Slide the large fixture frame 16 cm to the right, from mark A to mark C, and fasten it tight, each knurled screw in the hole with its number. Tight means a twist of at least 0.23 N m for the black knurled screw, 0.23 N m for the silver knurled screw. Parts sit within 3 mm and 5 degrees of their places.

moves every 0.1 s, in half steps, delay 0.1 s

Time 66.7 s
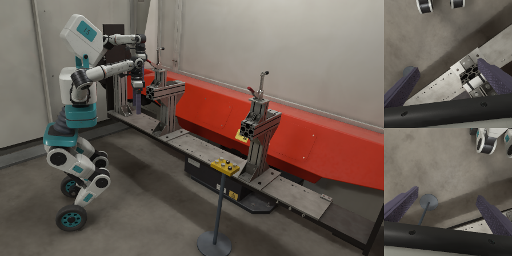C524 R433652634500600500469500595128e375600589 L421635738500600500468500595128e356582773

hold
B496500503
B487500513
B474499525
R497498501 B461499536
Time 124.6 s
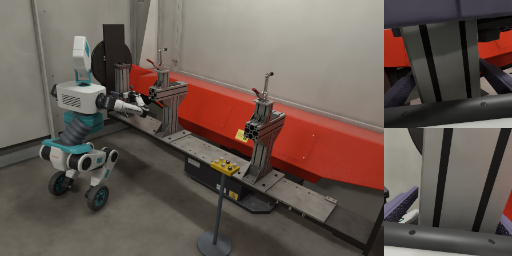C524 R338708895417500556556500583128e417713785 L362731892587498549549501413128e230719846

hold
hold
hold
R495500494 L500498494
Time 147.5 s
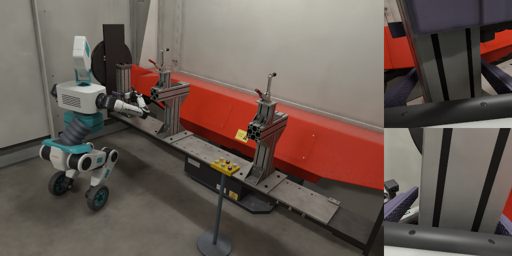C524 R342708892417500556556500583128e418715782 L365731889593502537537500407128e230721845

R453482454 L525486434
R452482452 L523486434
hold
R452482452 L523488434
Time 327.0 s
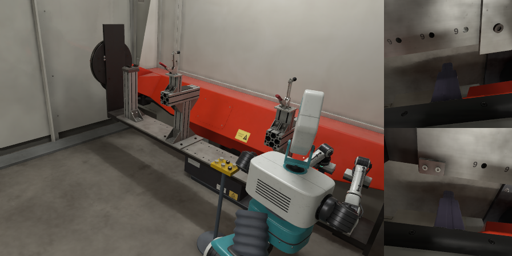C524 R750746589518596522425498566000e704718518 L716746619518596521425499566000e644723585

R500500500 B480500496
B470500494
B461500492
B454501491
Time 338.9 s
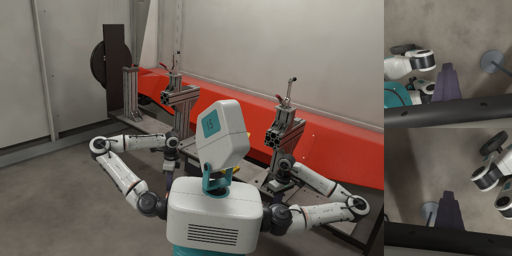C524 R613722517500600500418499442000e672675470 L487712530500600500505500600000e419649508

B500500581
B500500580
B500500578
B500500576
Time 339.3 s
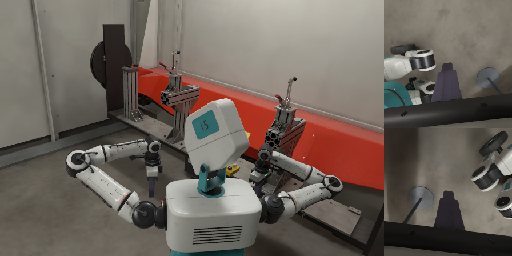C524 R593722534500600500435499424000e662675504 L468712515500600500480500598000e408649477

B500500573
B500500570
B500500567
B500500564
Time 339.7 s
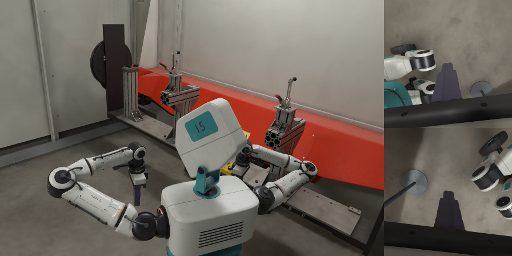C524 R572722545500600500454500411000e646675532 L455712499500600500458500591000e405649447

B500500560
B500500555
B500500550
R501500498 B500500546
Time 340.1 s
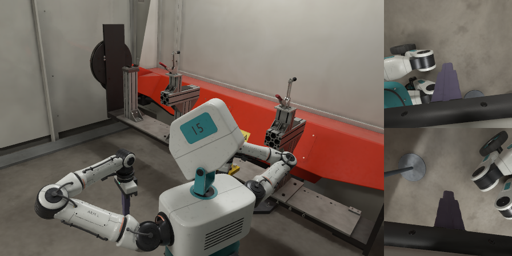C524 R554722551500600500471500404000e629675551 L448712483500600500443500582000e407649423

B500500541
B500500535
L501500503 B500500529
B500500524
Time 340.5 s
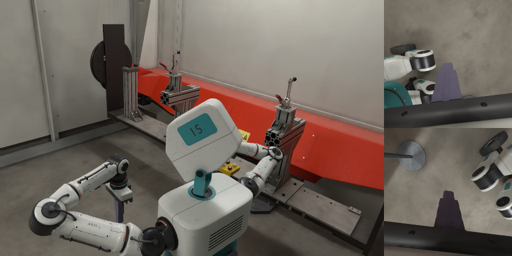C524 R542722552500600500483500401000e615675562 L444712473500600500433500574000e412649406

R502500501 B500500518
B500500512
B500500506
B501500502
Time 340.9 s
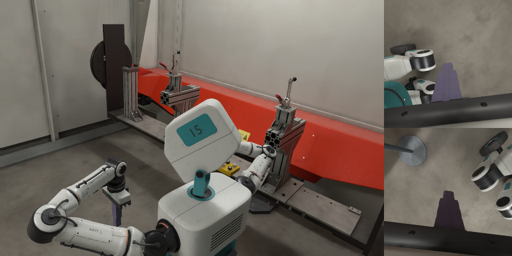C524 R537722552500600500488500401000e608675567 L443712468500600500430500571000e415649400

B504500501
B509500501
B515500502
B520500503
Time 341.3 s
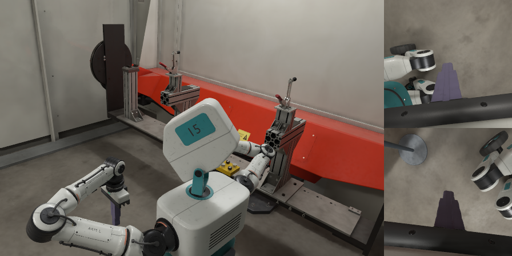C524 R535722554500600500488500401000e607675569 L441712470499600500429500571000e414649400

B524500503
B529500503
B533500504
B537500505
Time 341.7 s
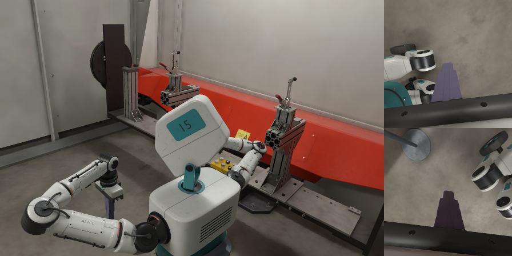C524 R526722563500600500489500401000e598675577 L433712477499600500429500570000e407649407

B542500506
B546500506
B549501506
B552501506
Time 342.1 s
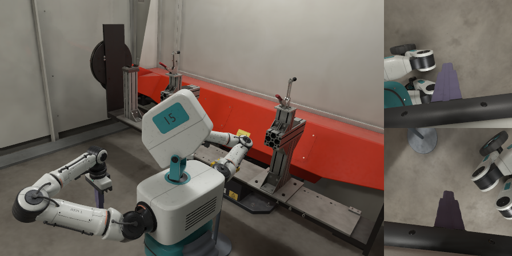C524 R510722576500600500491500400000e583675591 L419712489499600500427500569000e394649418

B556500507
B559500508
B562500508
B564501508
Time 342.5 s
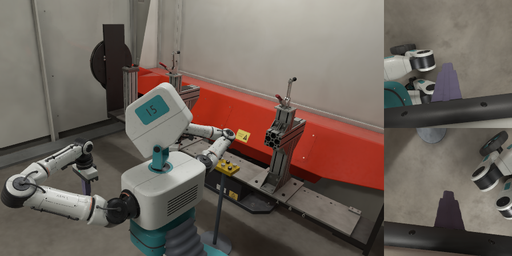C524 R489722594500600500493500400000e562675609 L400712505499600500426500567000e377649432

B566501508
B568501509
B570500509
B571500509
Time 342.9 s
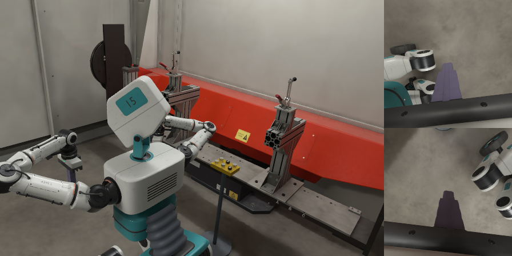C524 R464722613500600500496500400000e537675631 L377712522499600500424500565000e357649449

B572500509
B573501509
B573501509
B572501509
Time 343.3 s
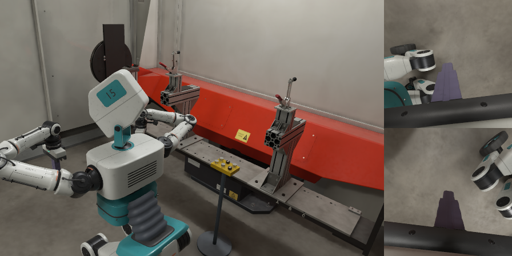C524 R436722634500600500499500400000e508675654 L352712540500600500422500563000e334649467

B572500509
B571500509
B570501509
B569501509
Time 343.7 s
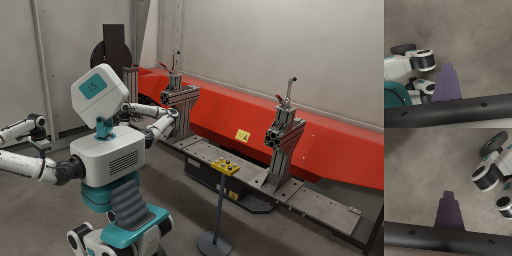C524 R408722654500600500501500400000e480675676 L326712558500600499420500561000e310649484

B567501509
B565500508
B563500508
B560500507
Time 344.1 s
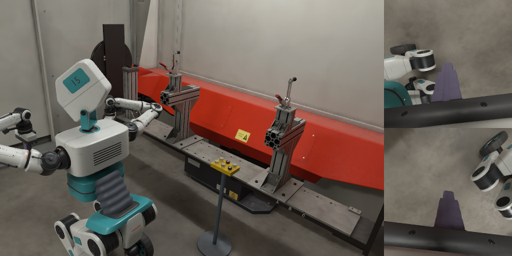C524 R381722672500600500504500400000e452675695 L302712573500600500419500559000e288649499

B557501507
B554501507
B550500507
B546500506
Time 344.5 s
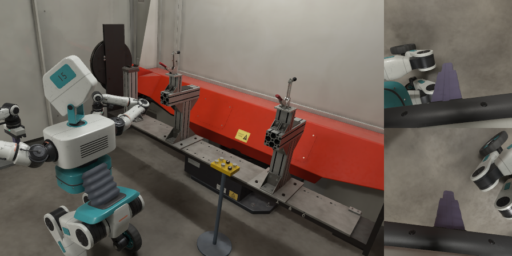C524 R358722686500600500506500400000e428675711 L281712586500600499418500557000e268649511

B543500505
B539500505
B535500504
B530500504
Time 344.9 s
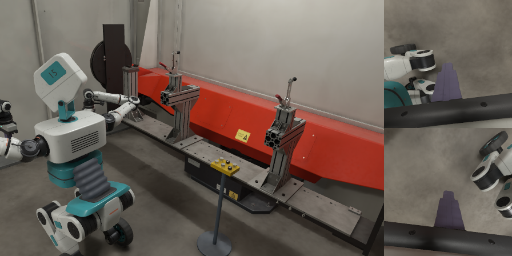C524 R341722696500600500508500400000e410675723 L266712595500600499417500555000e253649521

B525500503
B520500503
B516500502
B511500501
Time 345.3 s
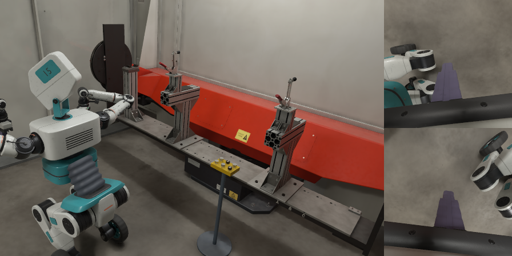C524 R331722702500600500509500400000e399675730 L257712600500600499416500555000e245649526

B506500501
B503500499
B503500495
B506500488
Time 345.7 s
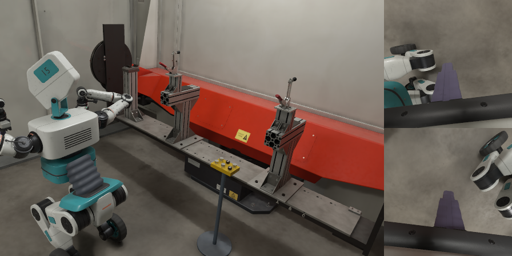C524 R329722703500600500509500400000e396675732 L255712601500600499416500555000e242649528

B509500481
B513500473
R502500501 L499500502 B516500467
R502500501500502500500 B519499461
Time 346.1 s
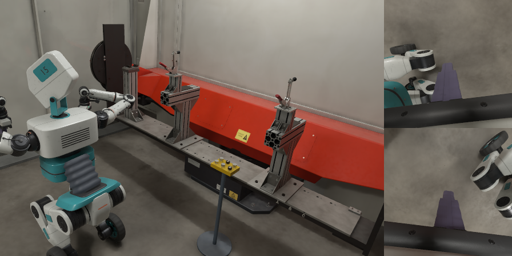C524 R333722707500600500502500400000e400675732 L252712610499600500420500560000e235649536

B522499454
B525499448
B527499443
B529498439
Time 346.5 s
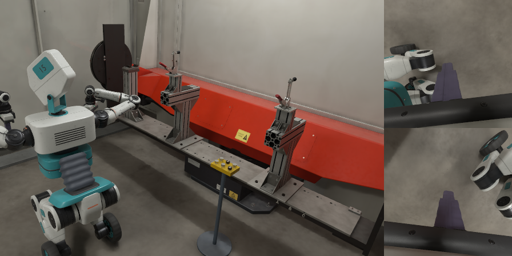C524 R340721714500600500486500401000e410675729 L246712631499600500430500571000e219649559

B531498434
B533498430
B535498427
B536497424
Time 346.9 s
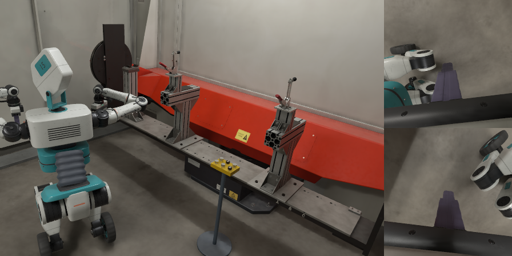C524 R353721722499600500466500406000e424675722 L243712661499600500447500585000e202649595

B537497421
R502500501 L502500501 B538497420
B539497419
B539497419
